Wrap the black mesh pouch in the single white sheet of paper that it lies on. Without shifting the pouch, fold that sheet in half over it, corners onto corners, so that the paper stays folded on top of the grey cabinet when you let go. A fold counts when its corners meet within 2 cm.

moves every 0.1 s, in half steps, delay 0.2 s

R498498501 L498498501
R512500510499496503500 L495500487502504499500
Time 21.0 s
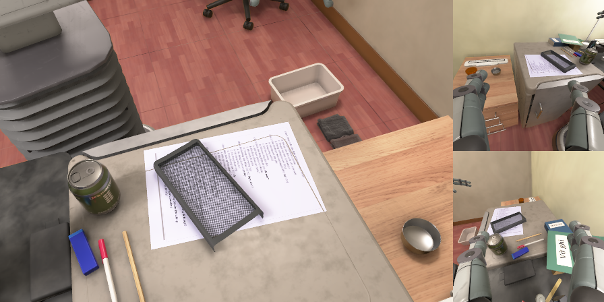C552 R412576290592539510511500401126t500425646i512574647m488574647e287598327 L524593416501537407400496497126t500575645i512426647m488426647e443610501

R533506521496490506500 L490502467503510496500
R558514535494486510500 L483508441504516495500
R576522544494482510500 L480514425506516495500
R587528552492480511500 L476516413508518494500
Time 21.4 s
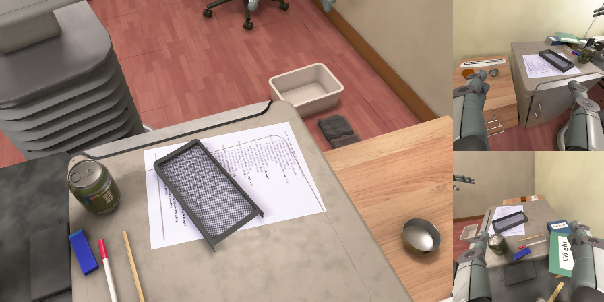C552 R416578293590541513515499401126t500425646i512574647m488574647e290598325 L522594412497538407400497502126t500575645i512426647m488426647e445610501

R588530554492482511500 L475518412508518494500
R585534553492482511500 L475522412507518496500
R583538552495482512500 L476524413507518496500
R579542549495482512500e588508487 L475526416506518495500
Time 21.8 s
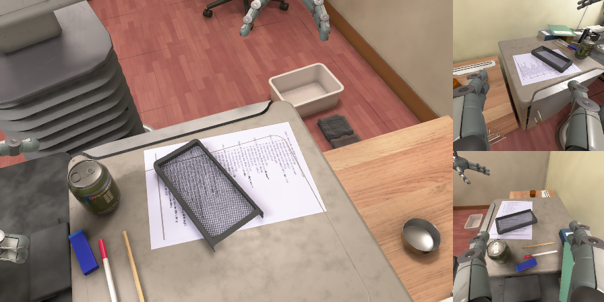C552 R434584303584549522528496404126t500425646i512574647m488574647e304599318 L517598394487543411401501515126t500575645i512426647m488426647e455610499

R582546550492482511500e588508493 L474528414506518495500
R577552546492482511500e584506498 L475532416506518495500
R575558545492482511500 L475536416506518495500
R566564541494482510500 L476542422506518495500
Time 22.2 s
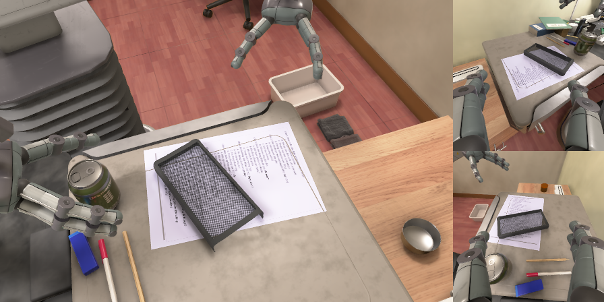C552 R449593312577556530539495408126t500425646i512574647m488574647e321600315 L513604378478547415403502526126t500575645i512426647m488426647e467610493

R560570539492482511500 L478548426506518495500
R554574535493482513500 L479552432506518495500
R546574528492482511500 L483554444506516495500e531508446
R533566521494484510500 L486550455506516495500e523508452
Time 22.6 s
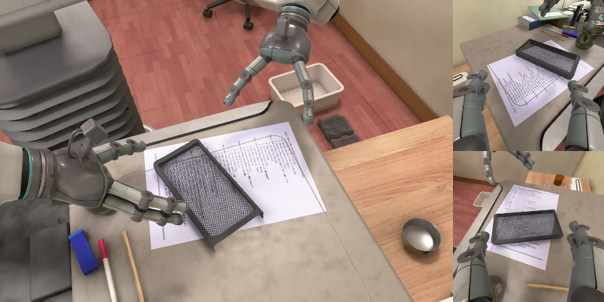C552 R465609322567565537553494415126t500425646i512574647m488574647e337601316 L508615360468553421409504540126t500575645i512426647m488426647e479610484

R521552514495488507500 L489540470506514495500e517506462
R511532508496492505500 L492524484
R502514504499496503500 L495510496
hold
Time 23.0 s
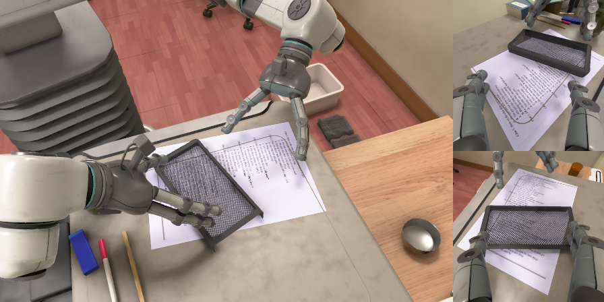C552 R472621326558570541562495421126t500425646i512574647m488574647e347600318 L506624352462557427413505549126t500575645i512426647m488426647e484611475

L498496501
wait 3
R496494500 L496494502
L496492500
R496494500
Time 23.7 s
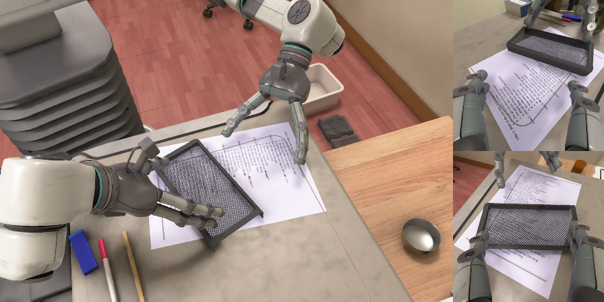C552 R472623326557571542563495423126t500425646i512574647m488574647e348600318 L506626351462557428414505550126t500575645i512426647m488426647e484612474

L496496502
hold
L498498501
R496500502 L496502500
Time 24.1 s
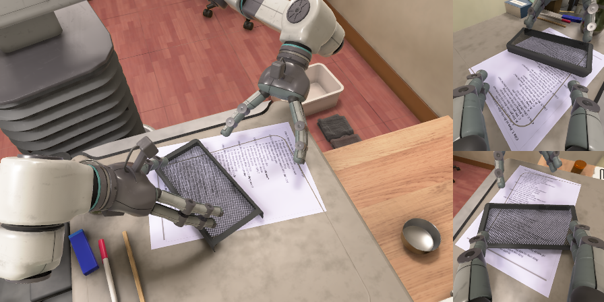C552 R472623326557571542563495423126t500425646i512574647m488574647e348600318 L505625351462557428414505550126t500575645i512426647m488426647e484612474

R494506501 L494506501
R494508501 L494508501500502500500
R494508501 L495508503
R495508503 L496508502
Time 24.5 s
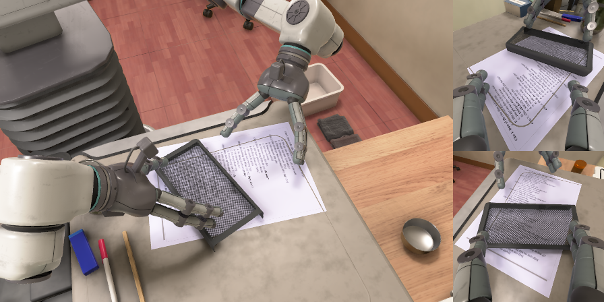C552 R471623326557571542563495423126t500425646i512574647m488574647e347601318 L505626351462557428414505550126t500575645i512426647m488426647e483612474

R496510502 L496510502
R496510502 L497510499
R497510499 L498510501
R497510499 L498508501
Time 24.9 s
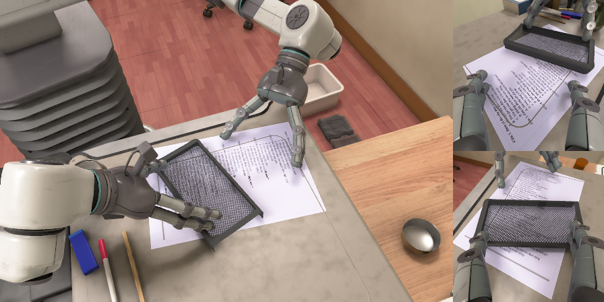C552 R471625326557571542563495423126t500425646i512574647m488574647e347601319 L505628351461557428414505551126t500575645i512426647m488426647e483612474

R498508501 L496508502
R496508502 L498508501
R498496501 L498496501
hold
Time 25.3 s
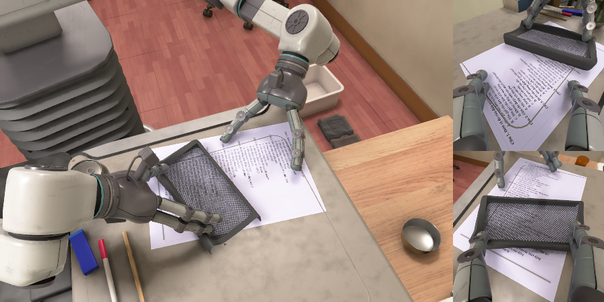C552 R471628326557571542563495423126t500425645i512574647m488574647e346602319 L505631351461557428414506551126t500575645i512426647m488426646e482613475

hold
hold
hold
hold
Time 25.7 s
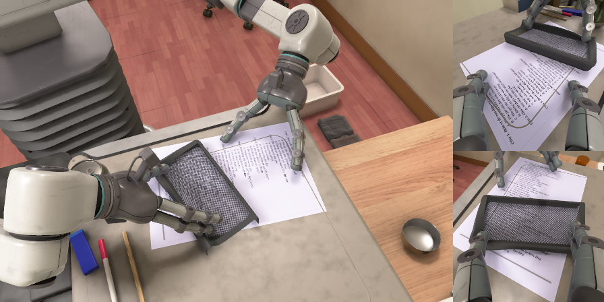C552 R471628326557571542563495423126t500425645i512574647m488574647e346602319 L505631351461557428414505551126t500575645i512426647m488426646e482612474

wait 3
Lm500501500
hold
L497500499
R498498501 L497504499m500501501
R497500499 L496506502500498500500
hold
R498498501500502500500 L496506506502494499500
R500498500 L498506514502484499500
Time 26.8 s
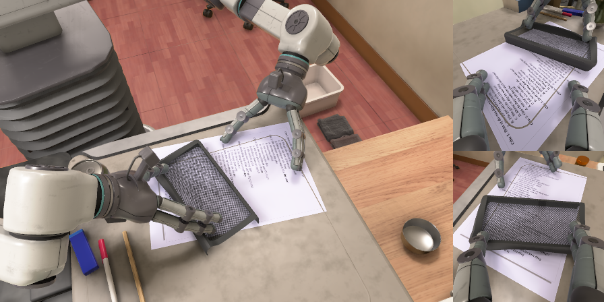C552 R471628326557571542563495423126t500425645i512574647m488574647e346602319 L505631351461557427414506550126t500575645i512426647m488426647e482612475

L498506526502472499500
L496506536500464500500
L494508537502462499500
L495508534502462499500e441504543
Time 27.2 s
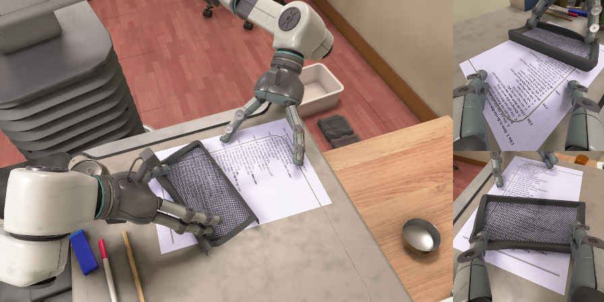C552 R471629326557571541562495422126t500425645i512574647m488574647e346602319 L505631353469557424409506542126t500575646i512426647m488425647e479612479

L495508530502466499500
L493506522502476499500m500502500
L494506514502486499500
L497506508502492499500t500502499m500503500
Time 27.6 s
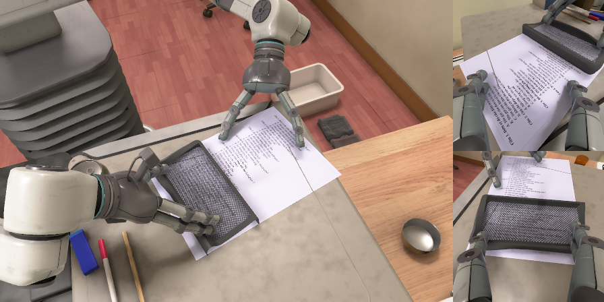C552 R471628326557571541562495422126t500425645i512574647m488574647e346602319 L505631359486557419402505520126t500574646i512426647m488425647e468613489

hold
Lm500502501
hold
hold
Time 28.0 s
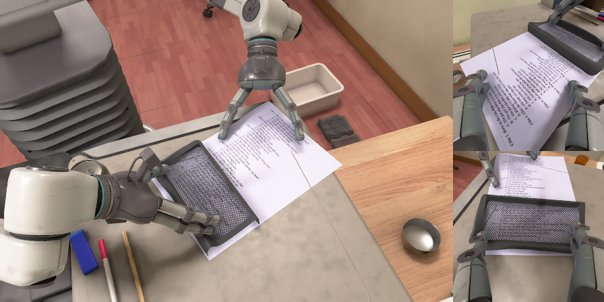C552 R471629326557571541562495422126t500425645i512574647m488574647e347602319 L505631361494557418401506511126t500575645i512426647m488426646e465613491

Lt500501500
hold
hold
Lm500501501
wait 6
